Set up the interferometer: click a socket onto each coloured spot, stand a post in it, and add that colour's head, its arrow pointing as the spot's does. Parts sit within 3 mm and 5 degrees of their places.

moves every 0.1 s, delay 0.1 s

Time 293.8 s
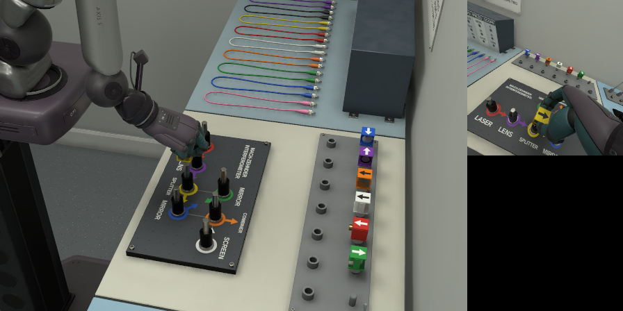C540 R480693492506594534598500480021t515528624i523563625m507563625r490542556l478541551e445562501

R499510500
R499509500
R499507499
R499504499
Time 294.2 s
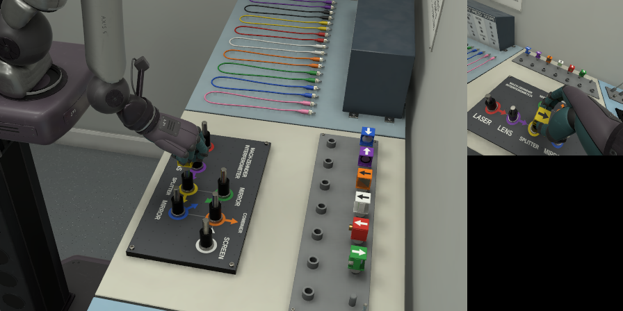C540 R480697492506594534598500481021t515528624i523563625m507563625r490542556l478541551e449565500

Re506503502
R499500500
hold
hold
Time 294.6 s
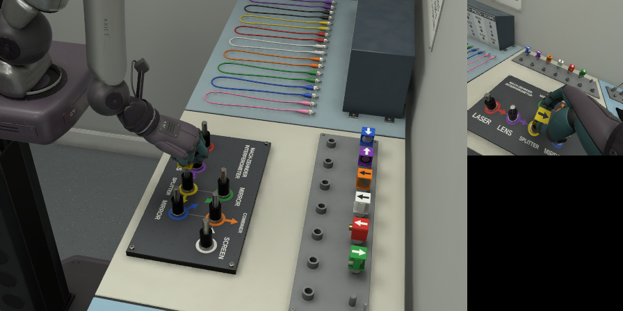C540 R480697492506594534598500481021t515528624i523563625m507563625r490542556l478541551e451565500

R499501500t501509498i500495499m499495498r500501499
R499502500t500503499i500498499m500498499r500501500
Rt500499500i500501500m500501500r500499500
Rt500497500i500503500m500504500r500499500
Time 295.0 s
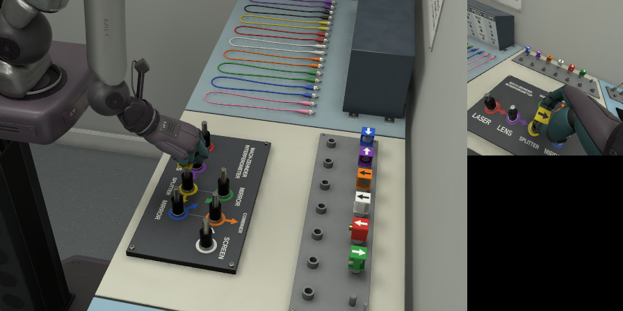C540 R480698492506594534598500480023t515526624i523564625m507564625r490543556l478541551e451566500

Rt500496500i500506500m500505500
Rt500484500i500518500m500517500r500499504l500499504
Rt500488500i500515500m500515500l500499503
Rt500492500i500509500m500510500r500499507l501498506
